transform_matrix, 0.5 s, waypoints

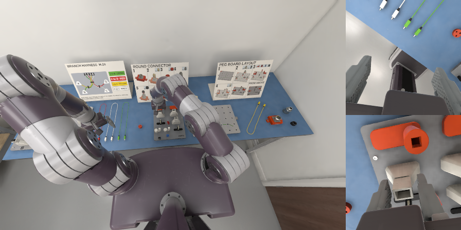R 490 46 64, 0 0 -100, -1 -100 0, 41. L 306 345 226, 0 0 -100, 45 -89 0, 94. Base. Camera 8 -4 866, 49 -5 -87, -9 -100 0
right matrix: 1.000 -0.009 0.001 0.490 -0.009 -1.000 -0.001 0.046 0.001 0.001 -1.000 0.064; gripper: 0.041
left matrix: 0.894 0.447 0.000 0.306 0.447 -0.894 -0.001 0.345 -0.001 0.000 -1.000 0.226; gripper: 0.094
base: 0.000 0.000 0.000

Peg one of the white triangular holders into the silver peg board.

right matrix: 1.000 -0.009 0.004 0.490 -0.009 -1.000 -0.003 0.046 0.004 0.003 -1.000 0.064; gripper: 0.001
left matrix: 0.894 0.447 -0.001 0.306 0.447 -0.894 -0.001 0.345 -0.001 0.000 -1.000 0.226
